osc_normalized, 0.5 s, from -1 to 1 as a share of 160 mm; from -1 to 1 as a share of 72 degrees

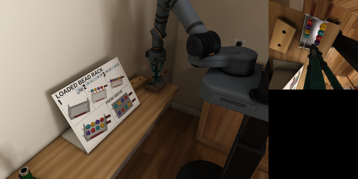R 473 -79 74, 0 1 -100, -52 -86 0, 6. Base. Camera 17 854 724, 45 -68 -57, -84 -54 -2

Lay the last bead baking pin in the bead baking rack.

[-0.002, -0.005, -0.054, -0.002, -0.003, 0.001, 1.00, 0.000, 0.000, 0.000]
